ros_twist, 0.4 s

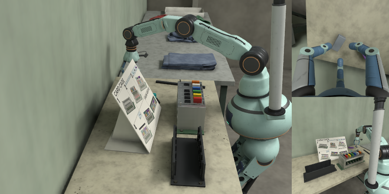R 609 -277 925, 0 0 -100, 21 98 0, 52, tips 0 -34 146, 29 17 146, -30 17 146. Base. Camera 378 1618 1668, 7 -90 -42, -100 -8 1

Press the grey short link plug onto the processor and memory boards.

twist: {linear: {x: 0.000, y: -0.004, z: -0.043}, angular: {x: 0.00, y: 0.00, z: 0.04}}
gripper: {position: 0.052}
thumb: {thumb_x: 0.000, thumb_y: 0.000, thumb_z: 0.000}
index: {index_x: 0.000, index_y: 0.000, index_z: 0.000}
middle: {middle_x: 0.000, middle_y: 0.000, middle_z: 0.000}
cmd_vel: {linear: {x: 0.000, y: 0.000}, angular: {z: 0.000}}
